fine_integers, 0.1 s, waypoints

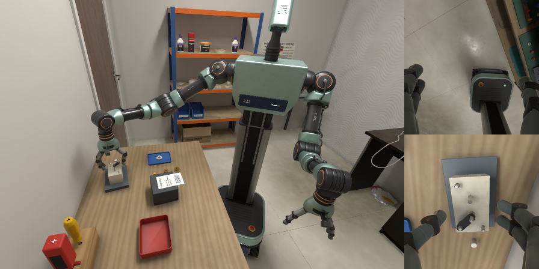R 498 -629 99, 0 1 -100, 62 -79 0, 70, tips 0 -44 145, 12 43 147, -12 43 146. L 551 229 85, 0 0 -100, 0 -100 0, 126, tips 0 75 145, 12 -74 147, -12 -74 147. Base. Camera 1087 -51 724, -83 -21 -52, -28 96 5
49814,-62927,9926,-29635,-10271,-13,6956,0,-4397,14550,1152,4280,14673,-1151,4258,14647,55130,22944,8456,-31404,8,26,12610,0,7515,14544,1151,-7409,14653,-1152,-7409,14653,0,0,0

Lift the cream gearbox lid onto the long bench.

49850,-62866,7256,-29598,-10484,7,6992,0,-4343,14546,1152,4279,14669,-1151,4221,14643,55178,22878,8439,-31415,8,30,12610,0,7516,14544,1152,-7410,14652,-1152,-7410,14652,16,-13,10
